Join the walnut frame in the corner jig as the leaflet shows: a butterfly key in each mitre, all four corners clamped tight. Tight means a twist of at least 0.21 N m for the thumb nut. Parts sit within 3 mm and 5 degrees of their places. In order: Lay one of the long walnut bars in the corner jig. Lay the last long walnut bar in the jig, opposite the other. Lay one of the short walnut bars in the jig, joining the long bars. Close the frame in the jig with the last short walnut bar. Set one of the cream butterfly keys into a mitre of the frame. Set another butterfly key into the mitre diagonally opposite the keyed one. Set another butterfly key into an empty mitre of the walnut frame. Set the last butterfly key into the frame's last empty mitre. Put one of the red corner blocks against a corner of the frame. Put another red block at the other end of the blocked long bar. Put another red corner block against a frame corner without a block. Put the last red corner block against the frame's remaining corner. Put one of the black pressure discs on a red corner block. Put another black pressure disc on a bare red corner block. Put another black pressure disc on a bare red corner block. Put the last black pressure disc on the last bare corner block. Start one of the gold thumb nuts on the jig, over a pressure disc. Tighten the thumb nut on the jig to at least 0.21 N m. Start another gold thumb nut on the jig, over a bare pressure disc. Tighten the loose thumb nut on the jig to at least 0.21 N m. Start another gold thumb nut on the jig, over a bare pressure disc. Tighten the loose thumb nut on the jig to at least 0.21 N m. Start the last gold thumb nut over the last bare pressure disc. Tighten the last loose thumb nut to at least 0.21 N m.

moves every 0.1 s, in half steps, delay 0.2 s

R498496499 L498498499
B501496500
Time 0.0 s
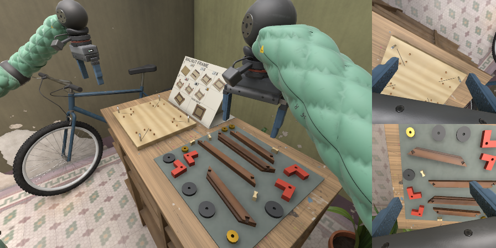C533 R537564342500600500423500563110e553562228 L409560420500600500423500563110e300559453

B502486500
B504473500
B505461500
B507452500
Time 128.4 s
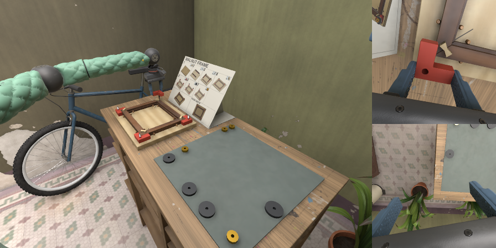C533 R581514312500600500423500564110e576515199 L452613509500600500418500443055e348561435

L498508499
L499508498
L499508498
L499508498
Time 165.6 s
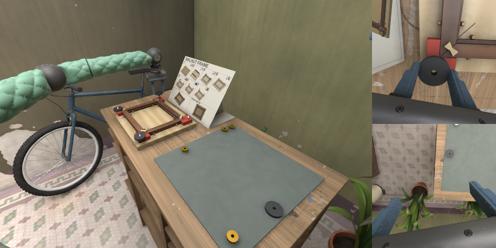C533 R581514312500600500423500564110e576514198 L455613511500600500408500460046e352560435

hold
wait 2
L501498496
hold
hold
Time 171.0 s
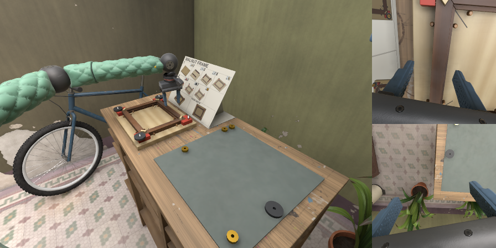C533 R581514312500600500423500564110e576514198 L483611464500600501410500456064e360561435

L567498382498498501500e571504495
L567498382500496500500
L567496382
L568496380499496498500
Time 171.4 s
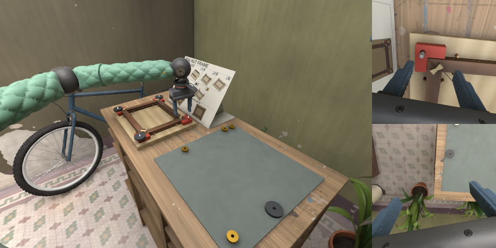C533 R581514312500600500423500564110e576514198 L497612439500600500411500454064e372562435

L567496382
L568498380498496501500
L568498384
L569498381500496500500
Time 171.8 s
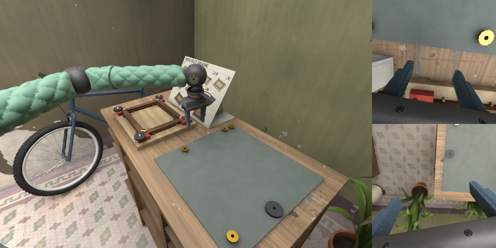C533 R581514312500600500423500564110e576514198 L512611414500600501412501452064e389562432

L568496384499496498500e599504467
L567496382e601504462
L565496382499498498500e600504458
L567500382500496500500
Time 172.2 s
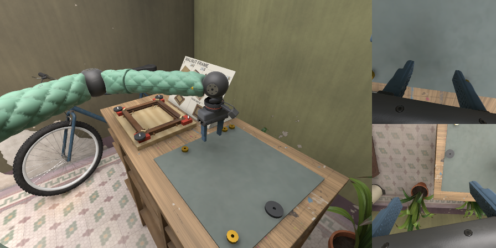C533 R581514312500600500423500564110e576513198 L528611389500600500414500449064e409562425

L570494383500496500500
L567496382500496500500
L568498380499496498500
L567500382
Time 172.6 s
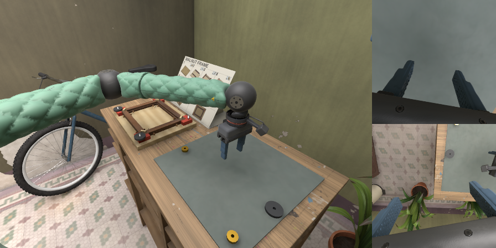C533 R581514312500600500423500564110e576514199 L542612363499600500415500447064e430562414

L565504382499498498500
L558510395
L550518410
L532524443
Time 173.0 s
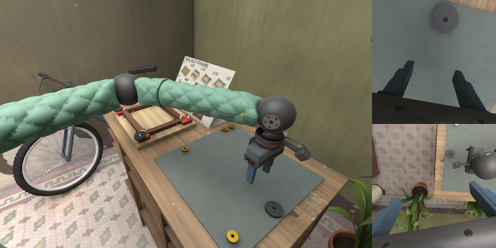C533 R581514312500600500423500564110e576513199 L557613339500600500416500445064e449563399

L515522471
hold
L498500499
hold
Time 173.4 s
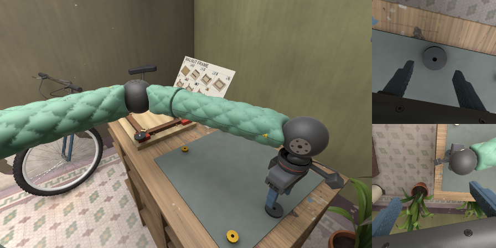C533 R581514312500600500423500564110e576513199 L563618328500600500416500445064e455565394

hold
hold
hold
L494496502
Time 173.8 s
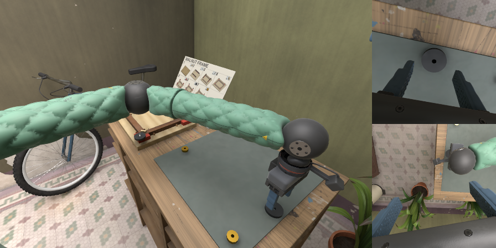C533 R581514312500600500423500564110e576513199 L563618328500600500416500445064e455565393

hold
hold
hold
hold
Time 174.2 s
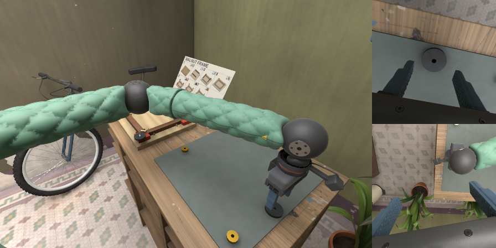C533 R581514312500600500423500564110e576513199 L563618328500600500416500445064e454565394

L498512499
L498526499
L498540501
L498544501
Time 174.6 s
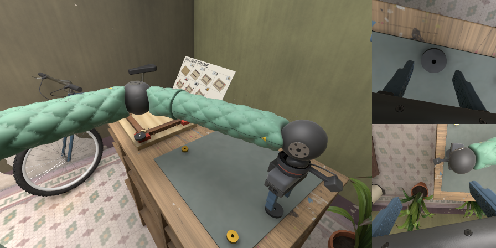C533 R581514312500600500423500564110e576513199 L563621328500600500416500445064e454567394

L496536499
L496522499
L498508501
hold
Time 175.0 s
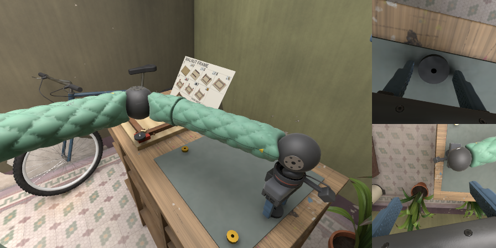C533 R581514312500600500423500564110e576513199 L563629328500600500416500445064e454571393

hold
L496496499500498500460
L496498499500498500460
L498498501500500500460
L498498501500500500460
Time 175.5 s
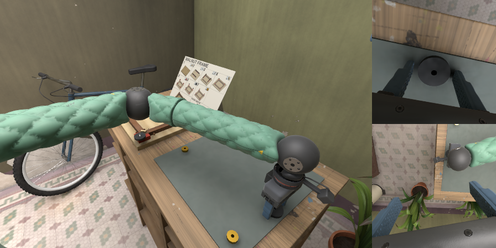C533 R581514312500600500423500564110e576513199 L563629328500600500417500445064e454571393

L498496499500500500490
L498496499500500500490
L498496499500500500490
hold
hold
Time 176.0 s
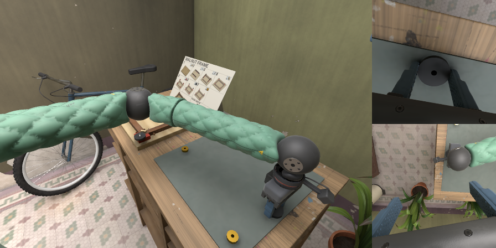C533 R581514312500600500423500564110e576513199 L563629328500600500417500445049e454571393

L496496501
hold
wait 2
L498478501
L495458504
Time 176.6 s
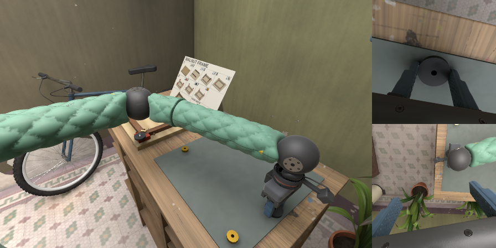C533 R581514312500600500423500564110e576513199 L563629328500600500417500445049e454571393

L488442516
L477438531
L469440552
L459450569500498500500
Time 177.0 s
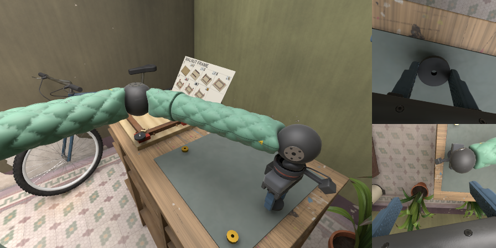C533 R581514312500600500423500564110e576513199 L561619331500600500417500445049e452566396

L450464589500496500500
L442474605500494500500
L436484613500492500500
L432492620500492500500
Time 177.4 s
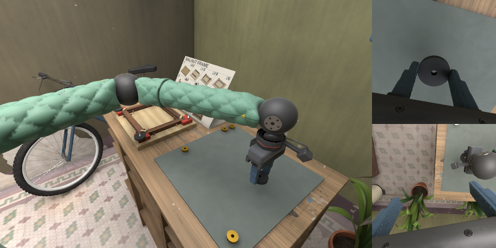C533 R581514312500600500423500564110e576513199 L551612349501600500418500443049e439561408

L430496623500494500500
L432496622501494502500
L432496620501492502500
L430496623500492500500
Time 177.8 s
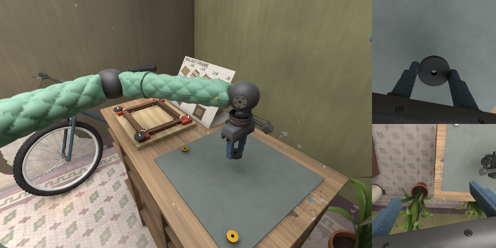C533 R581514312500600500423500564110e576514199 L538611375500600500421500439049e419561420

L430498623500492500500
L432496620500494500500
L432496622500494500500
L432496620500492500500
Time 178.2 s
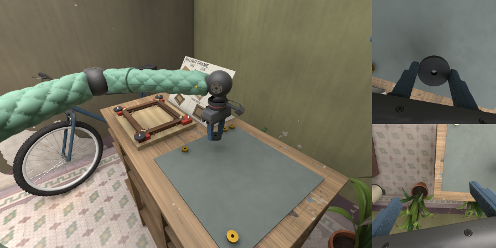C533 R581514312500600500423500564110e576514198 L524611401500600500425500434049e400562429

L432498620502492501500
L433498620502494501500
L436500615500494500500
L441502603
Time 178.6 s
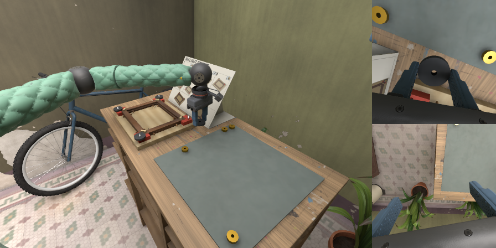C533 R581514312500600500423500564110e576514198 L510611427500600500428500431049e384561433

L454506575
L472508547
L487504520
L495500505
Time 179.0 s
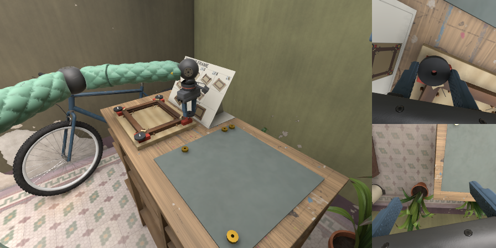C533 R581514312500600500423500564110e576514198 L501613444500600499429500429049e374562434

hold
hold
hold
L496500499500498500500
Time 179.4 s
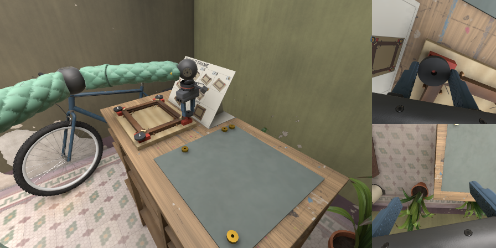C533 R581514312500600500423500564110e576514198 L501613445500600500429500429049e374562434

L498502499
L498506499
L498508501
L498510501
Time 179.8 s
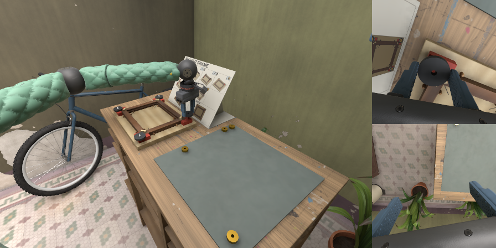C533 R581514312500600500423500564110e576514198 L501614445500600500430500429049e374563434

L498508499
L498508499
L496508499
L498508499
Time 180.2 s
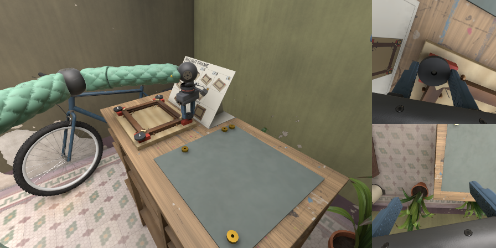C533 R581514312500600500423500564110e576514198 L501616445500600500430500429049e374564434

L498508499
L498508499
L496506501
L498502501
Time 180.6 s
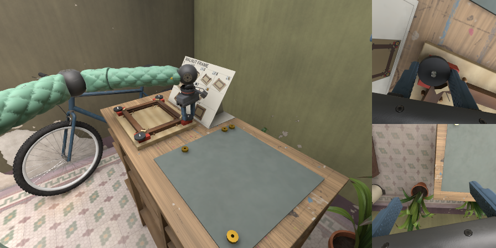C533 R581514312500600500423500564110e576514198 L501619445500600500430500429049e374565434

hold
L498498499
hold
L496498499500500500514
L496498499500500500509
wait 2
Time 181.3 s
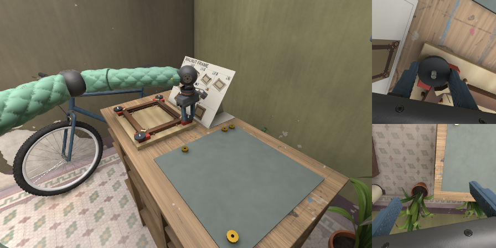C533 R581514312500600500423500564110e576514198 L501619445500600500430500429049e374566434

hold
hold
L498494501
L498482499
L498468494
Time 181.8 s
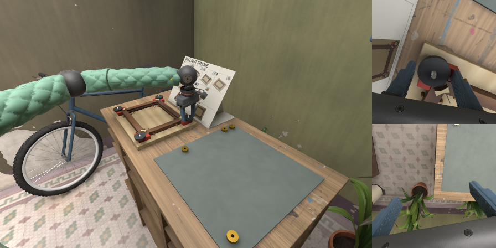C533 R581514312500600500423500564110e576514198 L501620445500600500430500429058e374566434

L496462476500494500500
L494466454500486500485
L491476430500464500500
L490486411500444500500
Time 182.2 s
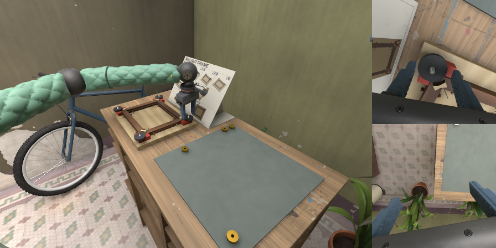C533 R581514312500600500423500564110e576514198 L501614442500600500432500427058e373563434

L489492401500432500500
L489496399500428500500e514504498
L490500395500424500500
L489502399500428500500
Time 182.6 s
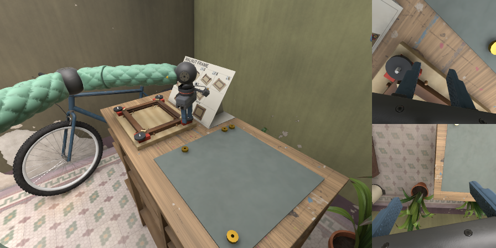C533 R581514312500600500423500564110e576514198 L499611423500600501467501405043e373563434

L489510401498434501500
L491514413498446499500
L493520438499468498500
L494522464500488500500
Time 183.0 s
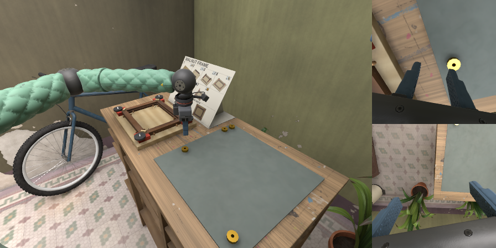C533 R581514312500600500423500564110e576514198 L497613402500600500516501401043e375565434

L494514487
hold
hold
L498498499
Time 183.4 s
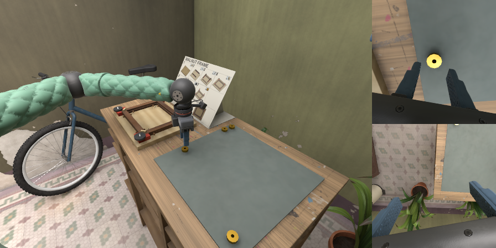C533 R581514312500600500423500564110e576514198 L496617395500600501526501403043e376567434

hold
hold
L498512501
L498528501
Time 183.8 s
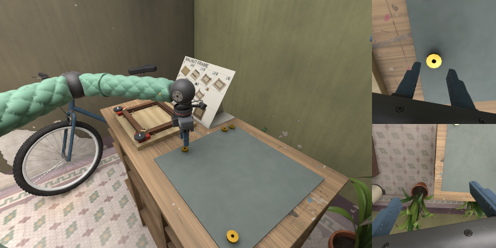C533 R581514312500600500423500564110e576514198 L496617395500600500526500403043e376567434

L498542499
L498544499
L498536499
L496522501
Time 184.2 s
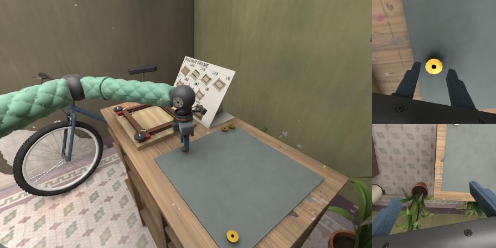C533 R581514312500600500423500564110e576514198 L496625395500600500526500403043e376571433

L496510499
hold
hold
L498496501500500500460
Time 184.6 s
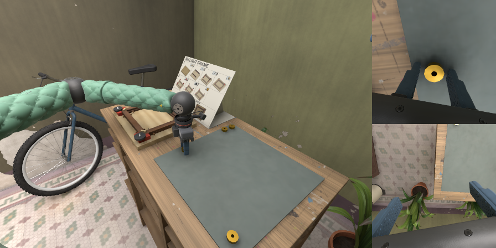C533 R581514312500600500423500564110e576514198 L496629395500600500526500403043e376573433

L498498501500500500460
L498498501500500500462
hold
hold
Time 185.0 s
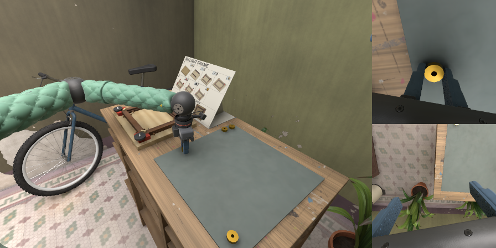C533 R581514312500600500423500564110e576514198 L496629395500600500526500403028e376573433

L498498499
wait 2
L496482499
L494462502e504484501
L484444511499498498500e491470505
L472436520500494500500e479468506
